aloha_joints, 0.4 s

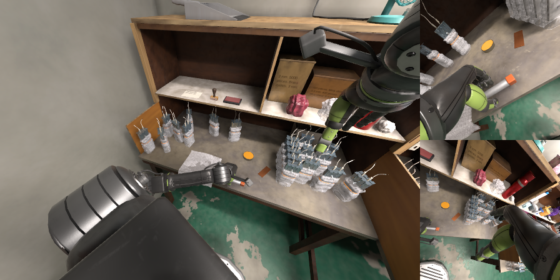R joints 120 15 -83 102 84 -97 87, 426 23 1213, 0 0 -100, 100 0 0, 96, tips 15 -12 123, 21 106 124, 4 106 125, -13 107 122, -28 104 102. L joints 8 38 -34 114 3 -76 65, 433 231 775, 4 -5 -100, -94 -34 -2, 35, tips 14 -22 124, 21 -72 125, 4 -72 125, -12 -73 122, -28 -75 109. Torso joints 444. Camera 83 57 1418, 53 49 -69, 68 -74 0
[0.143, 0.658, -0.602, 1.992, 0.052, -1.319, 1.133, 0.37, 0.014, -0.022, 0.124, 0.021, -0.072, 0.125, 0.004, -0.072, 0.125, -0.012, -0.073, 0.122, -0.028, -0.075, 0.109, 2.093, 0.262, -1.445, 1.785, 1.472, -1.688, 1.510, 1.00, 0.015, -0.012, 0.123, 0.021, 0.106, 0.124, 0.004, 0.106, 0.125, -0.013, 0.107, 0.122, -0.028, 0.104, 0.102, 0.444]

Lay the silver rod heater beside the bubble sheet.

[0.142, 0.656, -0.604, 1.985, 0.049, -1.314, 1.133, 0.30, 0.015, -0.027, 0.124, 0.021, -0.067, 0.125, 0.004, -0.067, 0.125, -0.012, -0.068, 0.122, -0.028, -0.070, 0.109, 2.092, 0.261, -1.445, 1.782, 1.471, -1.687, 1.507, 1.00, 0.015, -0.012, 0.123, 0.021, 0.106, 0.124, 0.004, 0.106, 0.125, -0.013, 0.107, 0.122, -0.028, 0.104, 0.102, 0.444]
